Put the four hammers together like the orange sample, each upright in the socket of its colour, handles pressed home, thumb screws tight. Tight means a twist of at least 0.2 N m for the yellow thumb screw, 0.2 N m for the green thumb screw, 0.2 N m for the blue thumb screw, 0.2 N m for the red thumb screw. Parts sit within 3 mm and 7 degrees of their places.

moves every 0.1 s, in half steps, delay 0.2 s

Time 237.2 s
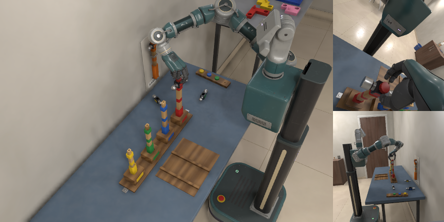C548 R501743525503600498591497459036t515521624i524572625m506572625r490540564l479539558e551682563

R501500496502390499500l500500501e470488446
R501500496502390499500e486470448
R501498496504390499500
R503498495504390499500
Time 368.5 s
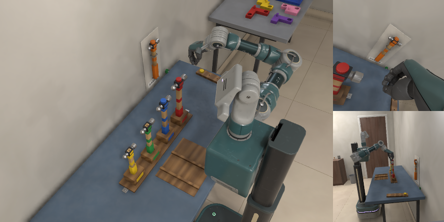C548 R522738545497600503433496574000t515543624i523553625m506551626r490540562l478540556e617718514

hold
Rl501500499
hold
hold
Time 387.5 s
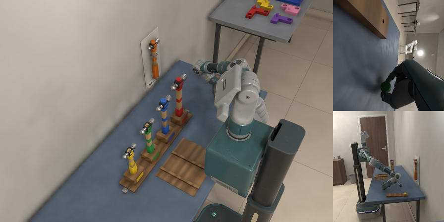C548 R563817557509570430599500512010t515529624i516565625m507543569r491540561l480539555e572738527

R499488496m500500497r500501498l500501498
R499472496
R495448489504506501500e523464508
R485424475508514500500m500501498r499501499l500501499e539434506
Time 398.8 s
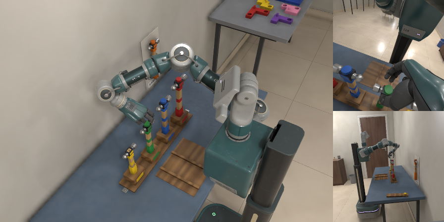C548 R464747471517593534590499456039t515520624i524574625m506574626r490540566l479539560e504685491

R508496498488428501500e511464489
R508496498487428499500e515466494
R508496498487426497500e519464493
R506496498488426495500e522466496
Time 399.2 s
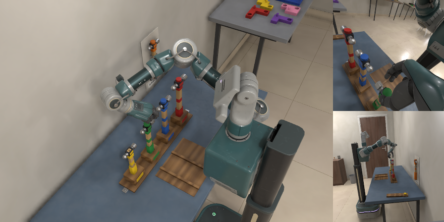C548 R465747471499596529600499509040t515520624i524574625m506574625r490540566l479539560e507678490

R506496498490426494500
R506498498490428493500
R504498499492428492500
R503496497493426491500e524490518
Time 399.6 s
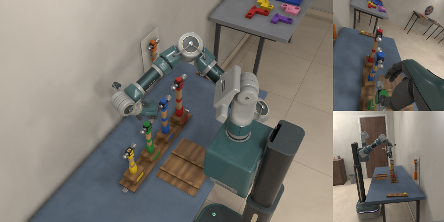C548 R466746471490598517581498559040t515520624i524574625m506574625r491540566l479539560e512673491

R503496495495426489500
R503496495497426488500e529484515
R501498496497426488500e535472507
R501496496499428490500
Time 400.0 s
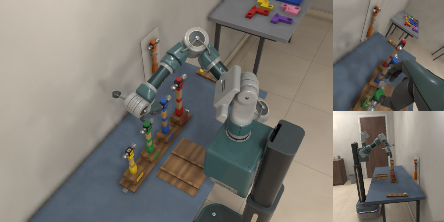C548 R466746470491599506532497595040t515520624i524574625m506574625r491540566l479539560e517671495

R500496494501428489500
R500498494501426489500e535498528
R498498494503426489500
R500498494504426493500e541518545
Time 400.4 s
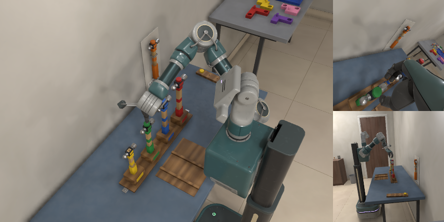C548 R466745470496600502486497599040t515520624i524574625m506574625r491540566l479539560e525668499

R500498492503426497500
R498500494502426499500
R498500494502426499500
R498502494500426500500
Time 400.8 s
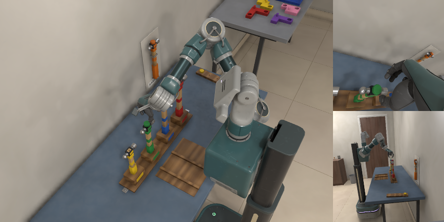C548 R466745469498600503436497577040t515520624i524574625m506574625r491540566l479539560e535672508

R499504496500426500500
R501504498500424500500e566540544
R499504498501424502500
R499504496501426502500
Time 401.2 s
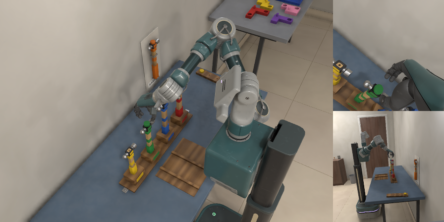C548 R466746468497600501403497526040t515520624i524574625m506574625r491540566l479539560e547679518

R499506496502430499500
R499504498502436499500
R499504498500448500500
R499510498498468501500e510518507
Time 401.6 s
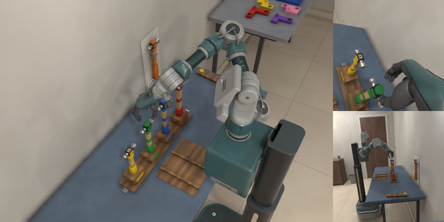C548 R465747468496600500403496477040t515520624i524574625m506574625r491540566l479539560e556687523

R501514496500484500500
hold
hold
hold
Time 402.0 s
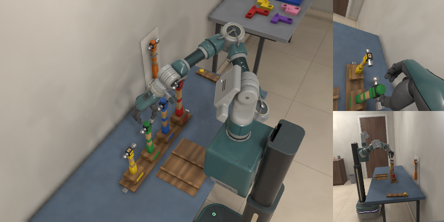C548 R465749468496600499406496467040t515520624i524574625m506574625r491540566l479539560e556689524

hold
hold
R500500500
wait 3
R501504496e497496503
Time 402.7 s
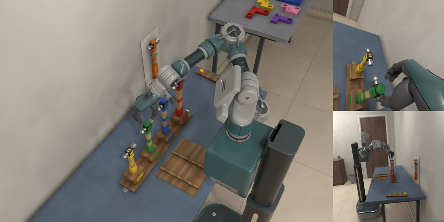C548 R465749468496600499406496467040t515520624i524574625m506574625r491540566l479539560e557689524

R501510496e497494503
R501518496
R501524496
R501520496
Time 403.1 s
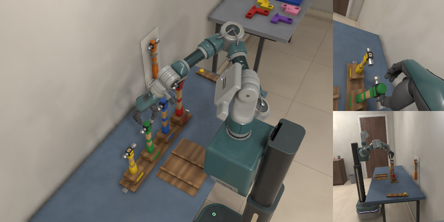C548 R465751468497600499406496467040t515520624i524574625m506574625r491540566l479539560e556689525

R501514496
R501506496
hold
hold
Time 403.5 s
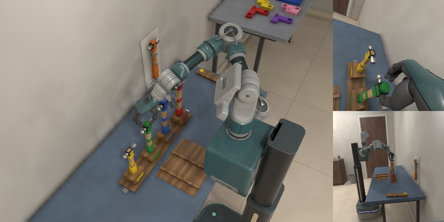C548 R465754468497600499406496467040t515520624i524574625m506574625r491540566l479539560e555690525

R499500498500492500500t500501500
R499502498500486500500t501505500i500498500m500498500r500500499l500500499
R499502498500490500500t500501500i500499500m500499500r499500500l501500500
Rm500499500l501500500
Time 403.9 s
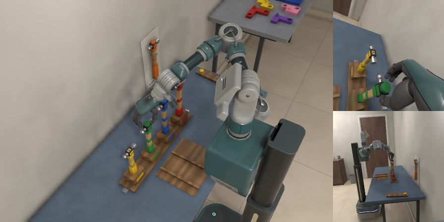C548 R465755468497600498407496462038t515521624i524574625m506574625r491540566l479539560e555691525

Rl500500501
Rt500499500
Rt500502500i500498500m500497500
R501500496t500504500m500498500l500500499
R498500494t501513497i500494499m500494498r500500498l501500498
Rt500504500i500496500m500496500r501500500l501500500
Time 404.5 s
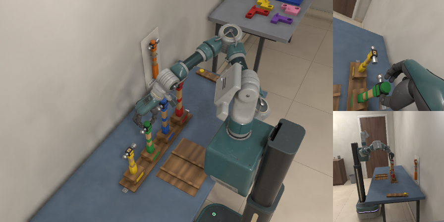C548 R465755468497600498408496461034t515523624i524571625m506571625r490540566l478539560e555691525

Rt500503500i500496500m500496500
Rt500495501i500497501m500502501r500500501l500500501
R501500498i500496500
Rt501507498m500496499
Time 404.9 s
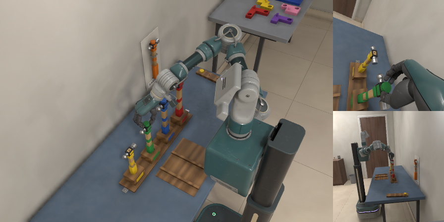C548 R465755468497600498408496461025t515527624i524567625m506567625r490540566l479539560e555691525

Rt502526492i499490497m500487496r500500497l500500498
Rt504539483i498484494m499480492l501500497
R501498498500504500500t504537482i497482492m499481491r500500497
R501498496500522500500t504534485i497482493m499481492r500500497l501501497
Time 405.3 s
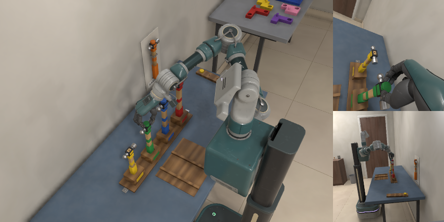C548 R465755468497600498408496461018t516532623i524564625m506566625r490540564l479539558e555691525

R501500496500544500500t504530487i497484494m500483493r500500497
R501500496500566500500t503527489i498486495m500485494r500500497l500500498
R499498496501580502500t503523491i498489496m500488495r500500497l500500498
R499498496501592502500t502520493i499491497m500489496l500500498
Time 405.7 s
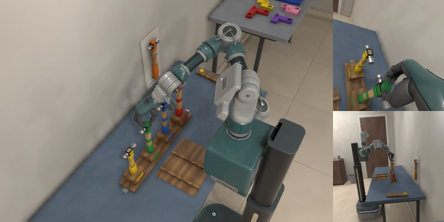C548 R466755468497600499401497489018t515531623i523563625m506565625r490540561l479540555e552689524

R499500496499602502500t502517495i499492498m500491497r500501497l500501498
R498498494498608501500t501515495i499492498l500501498
R498500494500610500500t501514496i499493498m500492497
R499500496500610500500t501513496i499494498r500501499l500501499
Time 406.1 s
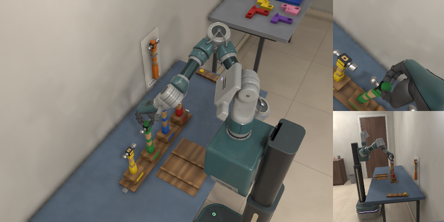C548 R465755468496600501417496556019t515531624i524563625m506566625r490541558l478541552e536684517

R501500498499610498500l500501499e411478427
R503500497499610498500t502514496r499501499e425460417
R503500495499612498500e436472426
R501500496499612498500t502516495i498493498m500491497r499502499e448490440
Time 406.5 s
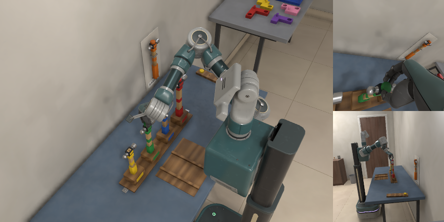C548 R465755468499600503482496598019t515531624i524563625m506565625r490542557l478542551e517679502

R501500498499610498500e459496451
R501500498500608500500
R501500498500608500500
R499500498498608501500e485524498
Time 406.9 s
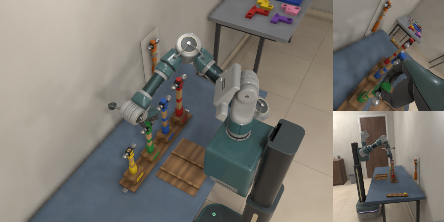C548 R465755468502600503559496581019t516531624i523564625m506565625r489543556l478542551e508678492

R500500500498610501500
R501500498499610502500
R501500498500608500500
R501500498500608500500t501517495
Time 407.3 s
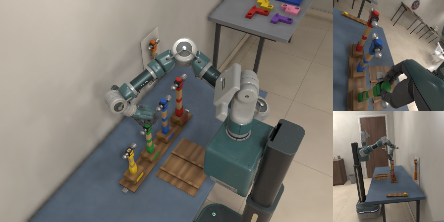C548 R465755468504600501599496514019t516531624i523564625m506565625r489543556l478542551e507682494

R501500498498608501500
R502500499498608501500
R502500499498608501500
R501498498501610502500
